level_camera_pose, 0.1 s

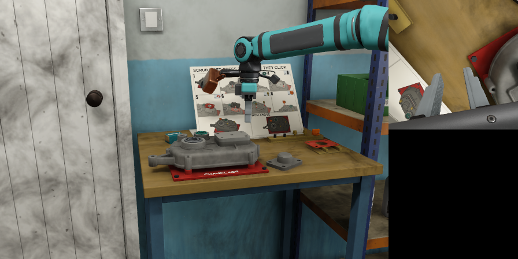R 177 253 1114, -1 100 -1, -15 -1 -99, 31. Camera 360, 0 25 97, 100 2 0
R544563528499600499485499401031

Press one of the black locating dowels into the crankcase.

R560567538500600500495500400031
